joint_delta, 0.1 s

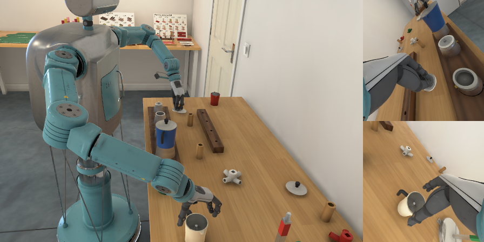R joints 77 66 -92 65 121 -41 -51, 538 -475 903, 1 0 -100, 85 52 0, 93, tips 15 -7 124, 21 100 126, 4 101 125. L joints 85 74 -107 122 75 -32 -5, 390 243 909, 1 0 -100, -57 82 0, 2, tips 15 -34 124, 22 -51 126, 4 -52 126. Torso joints 341. Base. Camera 521 -1055 1532, -7 88 -48, 99 11 5

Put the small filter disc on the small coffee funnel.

R499499500498500501499501t500500500i500501500m500500500 L512536456563543499376498t501489497i499506498m500504498 T501
